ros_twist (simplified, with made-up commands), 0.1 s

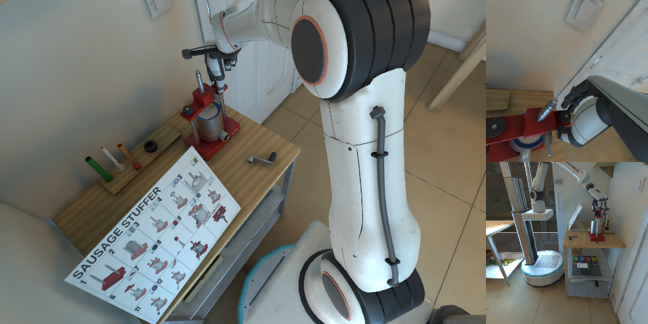R 689 -304 1006, 4 6 -100, 83 -56 0, 44, tips 20 32 176, 33 98 179, 9 97 178, -14 57 94, -30 56 81. Base. Camera 162 152 1614, 36 -37 -86, -77 -63 -5

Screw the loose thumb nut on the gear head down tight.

twist: {linear: {x: -0.006, y: 0.010, z: 0.002}, angular: {x: 0.00, y: 0.01, z: 0.17}}
gripper: {position: 0.040}
thumb: {thumb_x: 0.001, thumb_y: 0.009, thumb_z: 0.002}
index: {index_x: 0.000, index_y: -0.010, index_z: 0.001}
middle: {middle_x: 0.000, middle_y: 0.000, middle_z: 0.000}
ring: {ring_x: 0.000, ring_y: 0.000, ring_z: 0.000}
little: {little_x: 0.000, little_y: 0.000, little_z: 0.000}
cmd_vel: {linear: {x: 0.000, y: 0.000}, angular: {z: 0.00}}
